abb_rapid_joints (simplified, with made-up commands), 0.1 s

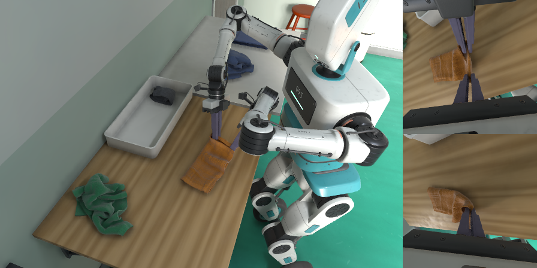R joints 108 55 -121 124 -81 51 109, 373 -142 870, 2 36 -93, -73 -63 -26, 6. L joints 96 -7 -103 116 -109 86 -102, 312 -74 870, 36 -1 -93, -68 -68 -26, 9. Torso joints 338. Base. Camera 623 746 1788, -15 -70 -70, -98 18 3
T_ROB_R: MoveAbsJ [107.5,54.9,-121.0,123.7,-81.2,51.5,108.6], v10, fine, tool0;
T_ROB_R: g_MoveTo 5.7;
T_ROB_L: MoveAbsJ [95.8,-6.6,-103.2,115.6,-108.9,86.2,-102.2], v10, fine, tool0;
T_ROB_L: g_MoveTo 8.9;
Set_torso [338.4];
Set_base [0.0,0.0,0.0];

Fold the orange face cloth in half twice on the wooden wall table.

T_ROB_R: MoveAbsJ [108.4,59.8,-123.9,125.9,-81.8,51.8,105.6], v200, fine, tool0;
T_ROB_R: g_MoveTo 0.0;
T_ROB_L: MoveAbsJ [94.3,-11.3,-103.4,112.6,-109.2,86.3,-100.7], v200, fine, tool0;
T_ROB_L: g_MoveTo 7.5;
